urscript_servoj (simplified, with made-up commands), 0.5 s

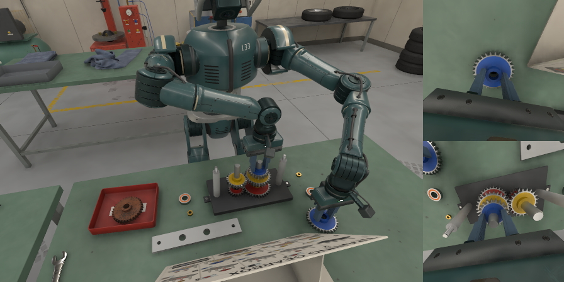R joints 99 8 -108 95 -82 73 83, 405 28 926, 0 0 -100, 1 -100 0, 34. L joints 79 27 -98 65 87 -73 -142, 568 185 829, 1 -2 -100, 0 -100 2, 34. Torso joints 400. Base. Camera 873 -216 1443, -77 14 -62, 21 98 -3
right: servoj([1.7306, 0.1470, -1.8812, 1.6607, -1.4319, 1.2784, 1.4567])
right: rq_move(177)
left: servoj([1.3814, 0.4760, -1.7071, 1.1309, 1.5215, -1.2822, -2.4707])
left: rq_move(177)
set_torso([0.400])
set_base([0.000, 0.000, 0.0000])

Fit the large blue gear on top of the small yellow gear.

right: servoj([1.7291, 0.1470, -1.8830, 1.6638, -1.4349, 1.2761, 1.4606])
right: rq_move(147)
left: servoj([1.3865, 0.4786, -1.7047, 1.1367, 1.5231, -1.2888, -2.4678])
left: rq_move(252)
set_base([0.000, 0.000, 0.0001])
